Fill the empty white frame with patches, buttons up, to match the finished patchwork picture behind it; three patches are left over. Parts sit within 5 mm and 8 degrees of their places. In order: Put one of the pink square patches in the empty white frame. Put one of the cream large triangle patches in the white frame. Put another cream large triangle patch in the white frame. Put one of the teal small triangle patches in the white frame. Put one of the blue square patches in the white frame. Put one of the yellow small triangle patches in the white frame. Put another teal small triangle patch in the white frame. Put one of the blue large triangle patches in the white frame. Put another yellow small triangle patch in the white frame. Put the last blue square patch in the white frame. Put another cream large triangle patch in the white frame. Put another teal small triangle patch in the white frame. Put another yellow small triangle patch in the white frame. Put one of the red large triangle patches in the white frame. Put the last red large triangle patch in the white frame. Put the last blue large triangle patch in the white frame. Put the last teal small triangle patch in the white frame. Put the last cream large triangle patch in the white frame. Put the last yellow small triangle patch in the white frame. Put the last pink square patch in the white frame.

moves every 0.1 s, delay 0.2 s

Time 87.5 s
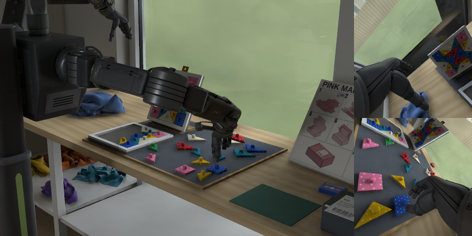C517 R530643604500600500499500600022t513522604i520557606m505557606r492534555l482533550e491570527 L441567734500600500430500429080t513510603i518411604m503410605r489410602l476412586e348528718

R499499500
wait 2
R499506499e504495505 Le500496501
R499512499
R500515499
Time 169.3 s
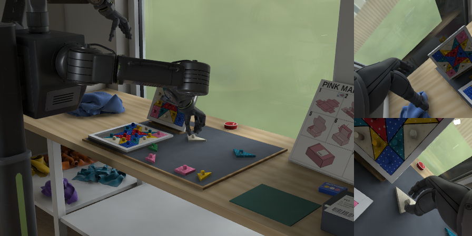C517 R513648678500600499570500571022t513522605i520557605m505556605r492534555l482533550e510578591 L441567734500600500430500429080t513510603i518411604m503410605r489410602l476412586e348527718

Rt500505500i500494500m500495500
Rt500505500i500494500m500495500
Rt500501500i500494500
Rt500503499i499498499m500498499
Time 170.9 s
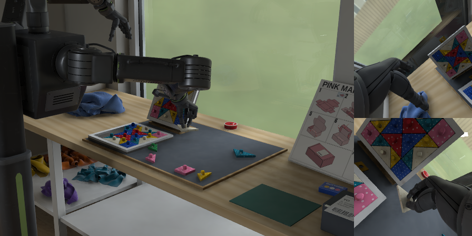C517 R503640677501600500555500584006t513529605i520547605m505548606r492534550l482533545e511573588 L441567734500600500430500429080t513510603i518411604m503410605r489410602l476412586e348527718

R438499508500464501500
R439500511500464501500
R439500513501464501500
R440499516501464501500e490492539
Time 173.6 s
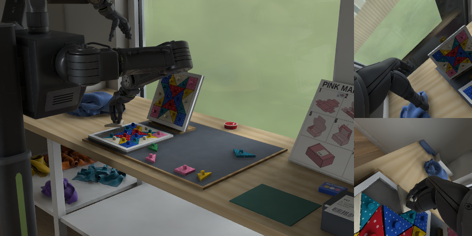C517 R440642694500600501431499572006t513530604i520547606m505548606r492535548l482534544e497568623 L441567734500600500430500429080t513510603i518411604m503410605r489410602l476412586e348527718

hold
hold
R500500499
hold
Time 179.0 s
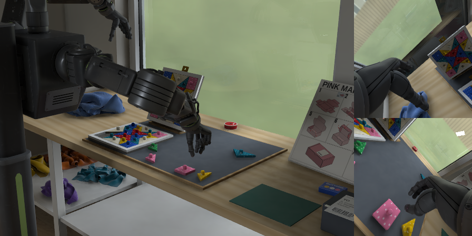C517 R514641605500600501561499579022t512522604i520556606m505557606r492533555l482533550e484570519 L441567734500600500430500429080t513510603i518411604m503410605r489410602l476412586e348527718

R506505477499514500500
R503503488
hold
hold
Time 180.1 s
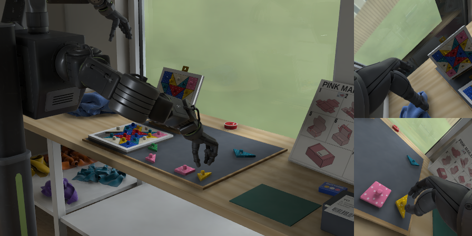C517 R518643592500600500579500561022t512522604i520556606m505557606r492533555l482533550e474572513 L441567734500600500430500429080t513510603i518411604m503410605r489410602l476412586e348527718

hold
hold
R499506500
R499512499
R499516499e509497505
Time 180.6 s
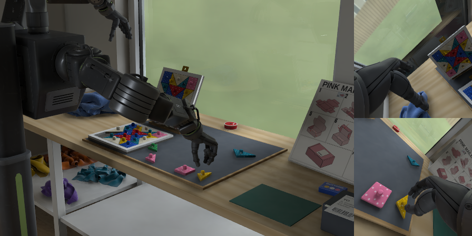C517 R518643593500600500579500561022t512522604i520556606m505557606r492533555l482533550e474572513 L441567734500600500430500429080t513510603i518411604m503410605r489410602l476412586e348527718

R499515500t500503500i500496500m500497500e510495505
R499512500t500505500i500494500m500494500e509496505
R499508500i500494500e507497504
Rt500504500i500494500m500494500
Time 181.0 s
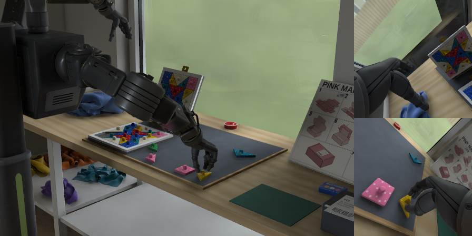C517 R518649592500600500579500561019t513523604i520555606m505556606r492533555l482533550e477571514 L441567734500600500430500429080t513510603i518411604m503410605r489410602l476412586e348527718

Rt500504500i500494500m500494500
Rt500504500i500493500m500494500
Rt500499500i500493499m500494499
Rt500505498i499497498m500498498
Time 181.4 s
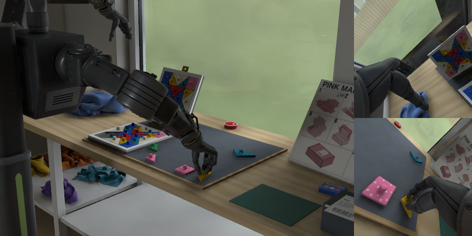C517 R518650593500600500579500561008t513527605i520548606m505549606r492533555l482533550e478570515 L441567734500600500430500429080t513510603i518411604m503410605r489410602l476412586e348527718

Rt501510497i498497498m500497498r500501498l500500498
Ri499499499r500500497
R499498500i499497499l501500498
R498488500i499496499m500496498r500500498l501500498
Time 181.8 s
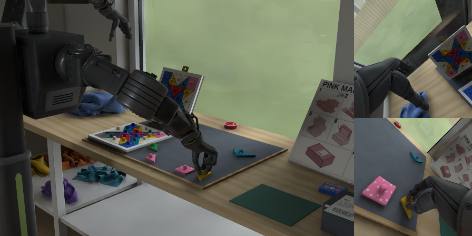C517 R518650592500600500579500561006t512528604i520546606m505547605r492534554l482533549e478570515 L441567734500600500430500429080t513510603i518411604m503410605r489410602l476412586e348527718

R498477502500498500500i499495498r500500498
R495472510500494500500
R491474520500489500500r500500498l500500498
R485482535500482500500
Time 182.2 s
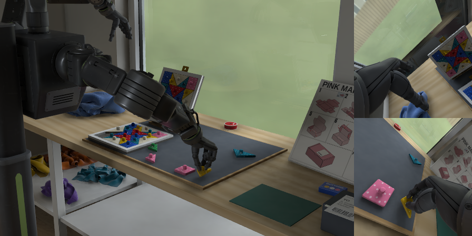C517 R518645593500600500578500562006t513529604i520546606m506548606r492533551l482533547e477570514 L441567734500600500430500429080t513510603i518411604m503410605r489410602l476412586e348527718

R479489546500476500500
R473495556500470500500
R469498561501467500500m499495498r500501499l500501499
R465499562501465500500
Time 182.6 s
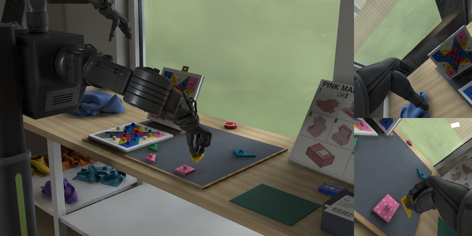C517 R512640606500600499562501579006t513529604i521546605m506548606r492533550l482533545e481568518 L441567734500600500430500429080t513510603i518411604m503410605r489410602l476412586e348527718

R462499561501465500500
R460499560501465500500e540500556
R457500559501465500500i499496499m500496498r499501499
R456499557501465500500
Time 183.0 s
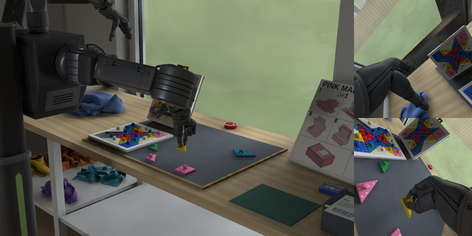C517 R500639628500600500524500597005t513529604i521546605m505547606r492534549l482534544e496569532 L441567734500600500430500429080t513510603i518411604m503410605r489410602l476412586e348527718

R453499555500465500500
R451499553500465500500
R448499551501465501500
R446499549501465501500e508494578
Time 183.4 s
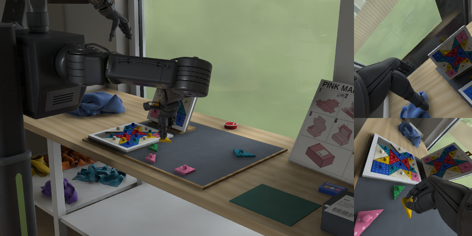C517 R484639648501600500481501598005t513529604i521546606m505547606r491535548l482534544e508569555 L441567734500600500430500429080t513510603i518411604m503410605r489410602l476412586e348527718

R445499546501465500500e501495578
R443499544501465500500e493500579
R442500542501465500500e487507574
R440500540501465501500e480515572
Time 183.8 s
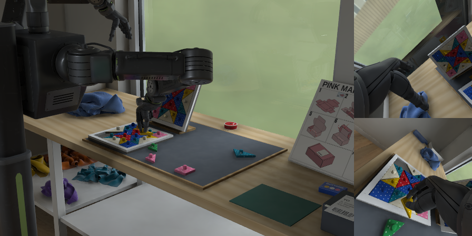C517 R465639665500600500441500581005t513529604i521546606m505547606r491535548l482534544e511567583 L441567734500600500430500429080t513510603i518411604m503410605r489410602l476412586e348527718

R440500537501466501500e475518567
R446501530501470501500
R456503523501476500500
R470504514501484500500
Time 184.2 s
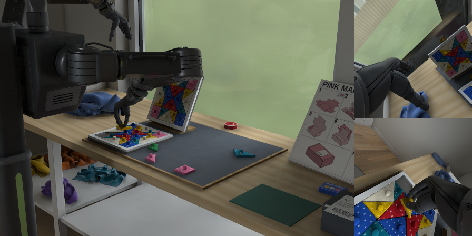C517 R444640679500600500413500549005t513529604i521546606m505547605r491535548l482534544e505571609 L441567734500600500430500429080t513510603i518411604m503410605r489410602l476412586e348527718

R482504508501491500500
R492503503500496501500
R497501500
hold
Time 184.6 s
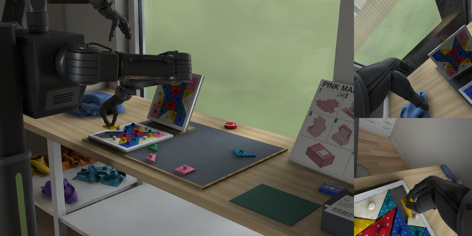C517 R434641685500600500405500531005t513529604i521546606m505547605r491535548l482534544e498576621 L441567734500600500430500429080t513510603i518411604m503410605r489410602l476412586e348527718

R500499499501500500500
hold
R501500499
R502506498500498499500
R504511498499497498500
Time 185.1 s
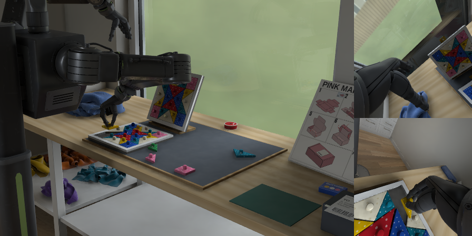C517 R433641685499600500405499531005t513529604i521546606m505547605r491535548l482534544e497577622 L441567734500600500430500429080t513510603i518411604m503410605r489410602l476412586e348527718

R503511498499497498500
R502508499
hold
hold
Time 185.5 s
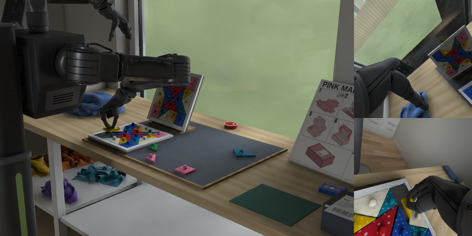C517 R434644685501600500404501528005t513529604i521546606m505547605r491535548l482534544e497578622 L441567734500600500430500429080t513510603i518411604m503410605r489410602l476412586e348527718

hold
hold
hold
R500499498
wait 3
R500500498500499500500
R499501498500496500500
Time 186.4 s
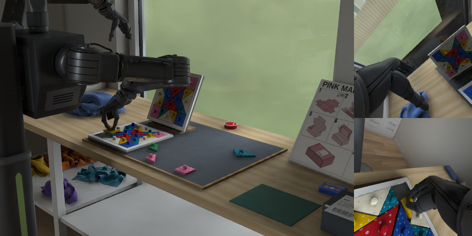C517 R435645685501600500404501527005t513529604i521546606m505547605r491535548l482534544e496579622 L441567734500600500430500429080t513510603i518411604m503410605r489410602l476412586e348527718

R498502498500495500500
R498504498
R499505498
R500505498
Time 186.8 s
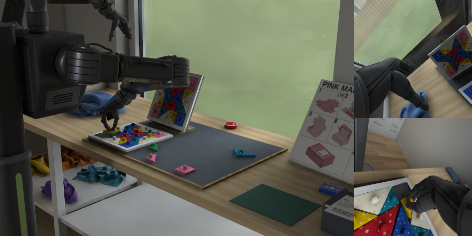C517 R434646684501600499403501524005t513529604i521546606m505547605r491535548l482534544e496580623 L441567734500600500430500429080t513510603i518411604m503410605r489410602l476412586e348527718

R501504499
R503502501
R504500502e499498502
R505500503
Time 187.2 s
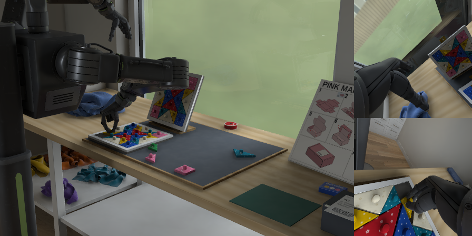C517 R434648684501600499403501523005t513529604i521546606m505547605r491535548l482534544e496581623 L441567734500600500430500429080t513510603i518411604m503410605r489410602l476412586e348527718

R505500502
R504500502
hold
hold
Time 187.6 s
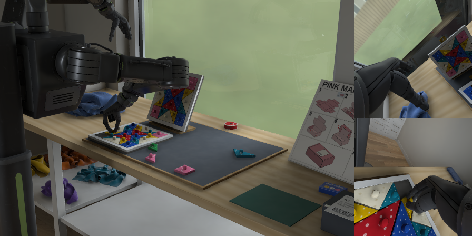C517 R436648686501600499403501523005t513529604i521546606m505547605r491535548l482534544e495581623 L441567734500600500430500429080t513510603i518411604m503410605r489410602l476412586e348527718

hold
R500500499t501507499m500497499
R500501499t500502499i499499499m500499499
Rt500499500i500501500m500501500
Rm500501500
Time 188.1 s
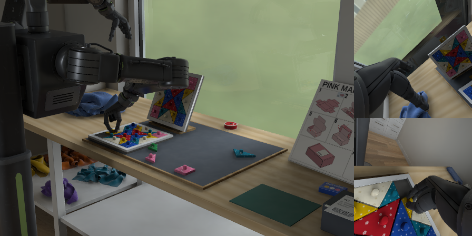C517 R437648686501600499403501523006t513528605i521546606m505547606r491535548l482534544e495581623 L441567734500600500430500429080t513510603i518411604m503410605r489410602l476412586e348527718

Rt500498500i500502500m500502500
Rt500498500i500503500m500503500
Rt500495500i500507500m500506500r500500501l500500501
R500500499t500496500i500510500r500500503l500499503
Rt500499500r500499503
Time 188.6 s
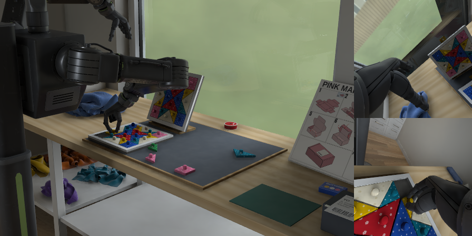C517 R437649686501600499403501523010t512526605i521548606m505550605r491535548l482534544e495581623 L441567734500600500430500429080t513510603i518411604m503410605r489410602l476412586e348527718

Ri499506499m500501500l500500502
R500493498t500499500i499503500m500503500r500500502l500500501
R500484498501501501500i499500500m500504500r500500502l500500501
R500479499501503502500i500499500m500502500
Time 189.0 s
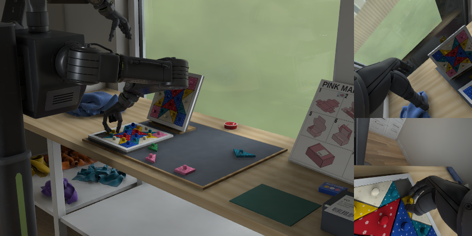C517 R437649686501600499403501523020t512523605i520557605m505554605r491534551l481534547e495581623 L441567734500600500430500429080t513510603i518411604m503410605r489410602l476412586e348527718

R500479499501506501500r500500502l501500501
R500485499500508501500l501500501
R500491499500510500500i500499500r500500502
R500496499500509500500l500500501
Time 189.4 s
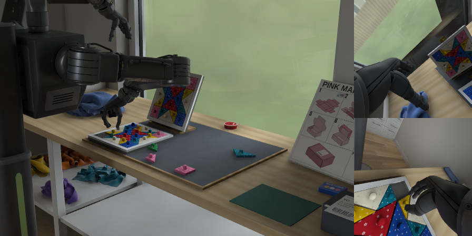C517 R437643686500600500403500526023t512522605i520557605m505557605r491534553l481534548e497578622 L441567734500600500430500429080t513510603i518411604m503410605r489410602l476412586e348527718

R500500499500507500500
hold
R500501499
Rl501499500
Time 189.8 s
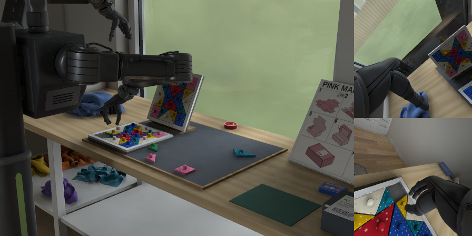C517 R437641686500600500407500536022t512522605i520556605m505557605r491534555l482534549e498576621 L441567734500600500430500429080t513510603i518411604m503410605r489410602l476412586e348527718

hold
hold
R501506498500502500500l500500501e500501500
R501513498500503500500e499503501
R501516499500503500500
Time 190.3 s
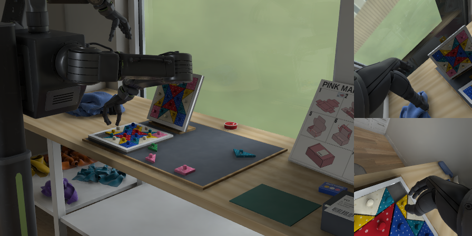C517 R437641686500600500407500538022t512522605i520556605m505557605r491534555l482533550e498576620 L441567734500600500430500429080t513510603i518411604m503410605r489410602l476412586e348527718

R500515499t500503500i500498500m500497500
R500511499t500505500i500496500m500495500
R500508498t500505500m500495500
Rt500505500i500496500m500495500
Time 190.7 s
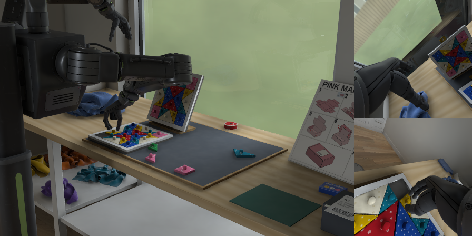C517 R437647686499600500409500541020t512523605i520555605m505555605r491534555l482533550e498577621 L441567734500600500430500429080t513510603i518411604m503410605r489410602l476412586e348527718

Rt500505500i500496500m500495500
R500500499t500505500i500496500m500495500
Rt500505500i500496500m500494500
Rt500503499i500499500m500499499
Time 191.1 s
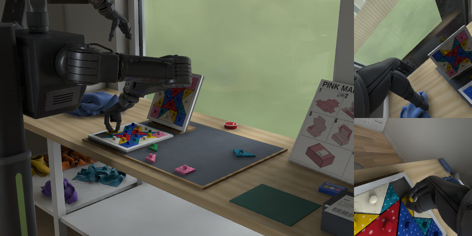C517 R437648686500600500409500541009t513529605i520551605m505549606r491534555l482533550e498579621 L441567734500600500430500429080t513510603i518411604m503410605r489410602l476412586e348527718

Rt501507497i500498499m500497498r500500499l500500499
Rt501509497i499497499r500500497l501500498
Rt501509497i499496499m500495498
R499499499500502500500l501500498
R500498500500504500500r500500498l500500498
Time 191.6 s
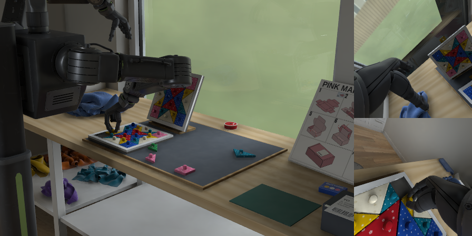C517 R437648686500600500409500541006t513530604i520550605m505548606r491534554l482533549e497579621 L441567734500600500430500429080t513510603i518411604m503410605r489410602l476412586e348527718

Rr500500498
Rr500500498l500500498
hold
Rt500508498r500501498l501501498
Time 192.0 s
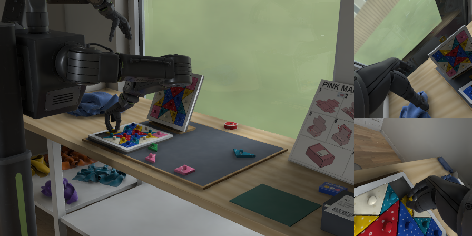C517 R437648686500600500410500543006t513530604i520550606m505548606r492534551l482533547e498578621 L441567734500600500430500429080t513510603i518411604m503410605r489410602l476412586e348527718

hold
hold
R499501499t500504499i500498499m500498499
Rt500500499i500501500m500499500r500499501l500499501
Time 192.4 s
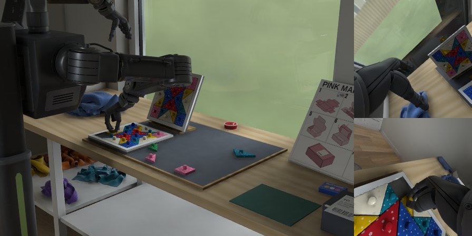C517 R437648686500600500410500544006t513530605i520550606m505548606r492535549l483534545e498578621 L441567734500600500430500429080t513510603i518411604m503410605r489410602l476412586e348527718

R500501499t500499500m500501500
Rt500499500i500502500m500502500
R500500499t500498500i500502500m500503500
Rt500497500i500503500m500503500
Rt500496500i500504500m500505500r500500501l500500501
